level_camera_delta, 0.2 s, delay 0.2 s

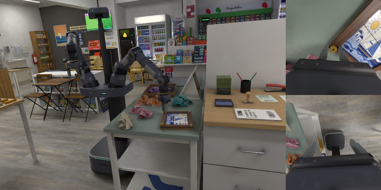R -530 270 1499, 0 100 0, -95 0 31, 110. L 121 534 1369, 0 100 0, 44 0 -90, 33. Base. Camera 576, -2 28 96, 100 8 0

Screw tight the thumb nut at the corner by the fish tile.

L500500500500411500500
